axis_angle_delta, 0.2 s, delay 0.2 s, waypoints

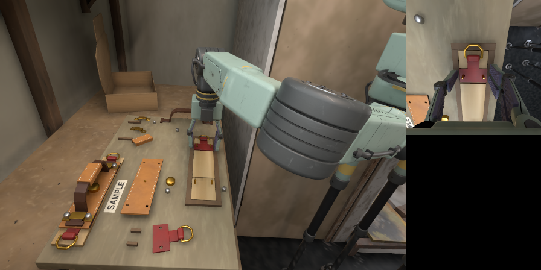R 582 -224 47, 0 0 -100, -98 18 0, 66. Base. Camera 716 332 436, -19 -82 -53, -98 19 6

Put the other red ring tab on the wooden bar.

position: 0.0 0.2 0.8; rotation: 0.18 -0.25 -0.95 0.3
